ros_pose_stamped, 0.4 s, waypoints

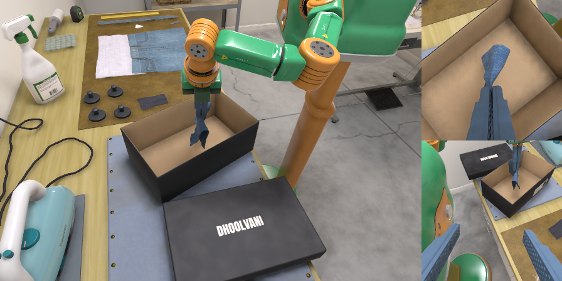R 224 -63 388, 3 73 -68, 99 -12 -8, 80. L 348 325 156, 3 -29 -96, -99 -12 1, 2. Camera 311 821 583, 1 -68 -73, -100 -5 3
right_pose: {position: {x: 0.2245, y: -0.0631, z: 0.3878}, orientation: {x: -0.697, y: -0.596, z: -0.273, w: 0.291}}
right_gripper: {position: 0.0800}
left_pose: {position: {x: 0.3478, y: 0.3251, z: 0.1561}, orientation: {x: 0.741, y: -0.654, z: 0.108, w: 0.102}}
left_gripper: {position: 0.0021}

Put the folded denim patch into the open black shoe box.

right_pose: {position: {x: 0.2243, y: -0.0629, z: 0.3879}, orientation: {x: -0.697, y: -0.596, z: -0.274, w: 0.291}}
left_pose: {position: {x: 0.3477, y: 0.3253, z: 0.1401}, orientation: {x: 0.742, y: -0.655, z: 0.108, w: 0.097}}
left_gripper: {position: 0.0000}
